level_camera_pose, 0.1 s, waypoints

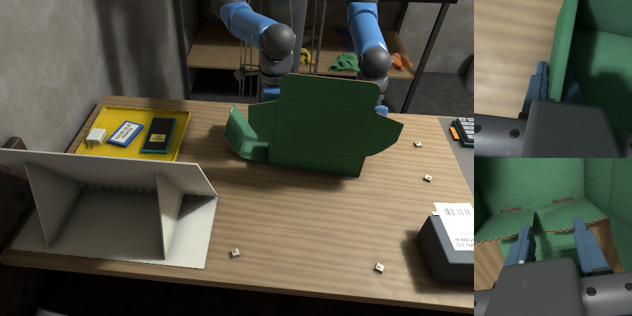R 86 602 730, -1 99 -11, -17 -11 -98, 46. L 314 655 691, -10 86 -49, -98 0 20, 15. Base. Camera 683, 0 70 71, 100 0 0
R521650433499599489483489402046 L579664423490586451402500520015 B500500500

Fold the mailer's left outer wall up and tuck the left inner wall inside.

R522651433498599489482489402046 L579668423490586451402500520011
